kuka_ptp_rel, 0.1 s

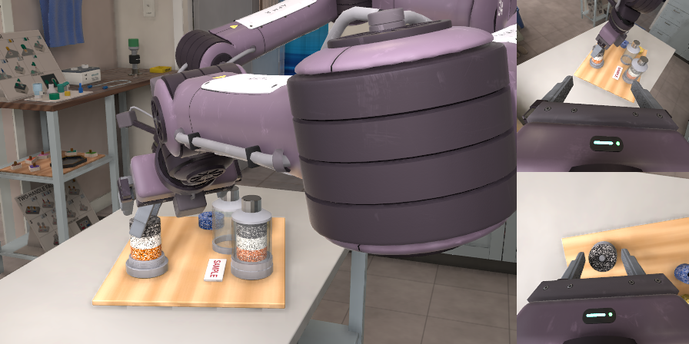R joints 99 22 -116 78 -53 -4 -43, 646 -98 96, 38 7 -92, 18 -98 0, 68. L joints 81 68 -92 122 -26 -1 -93, 510 77 206, 44 -71 -54, -81 -57 9, 110. Torso joints 718. Base. Camera 183 788 463, 28 -92 -28, -96 -29 0

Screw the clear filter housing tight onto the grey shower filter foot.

R: PTP_REL {A1 1.29, A2 0.66, A3 0.38, A4 0.67, A5 -1.44, A6 1.46, A7 -0.73}
R: GRIP(64.7)
L: PTP_REL {A1 -0.32, A2 -0.78, A3 -0.10, A4 -0.39, A5 0.31, A6 -0.66, A7 0.08}
